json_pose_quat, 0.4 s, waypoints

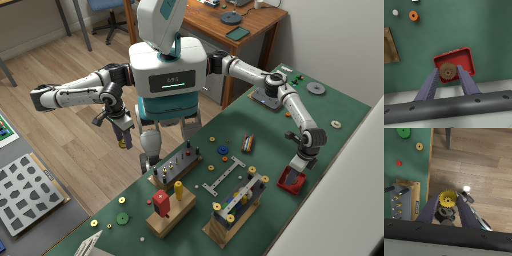R 349 -242 147, 0 0 -100, -84 -54 0, 49. L 614 394 58, 0 0 -100, -55 83 0, 49. Base. Camera 1072 -153 1029, -63 17 -76, 24 97 2
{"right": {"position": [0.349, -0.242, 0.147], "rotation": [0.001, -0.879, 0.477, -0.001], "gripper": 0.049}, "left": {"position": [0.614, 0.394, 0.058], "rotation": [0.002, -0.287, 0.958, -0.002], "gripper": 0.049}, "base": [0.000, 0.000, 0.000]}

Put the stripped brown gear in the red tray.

{"right": {"position": [0.350, -0.242, 0.147], "gripper": 0.040}, "left": {"position": [0.612, 0.396, 0.058], "rotation": [0.001, -0.295, 0.955, -0.002], "gripper": 0.040}}
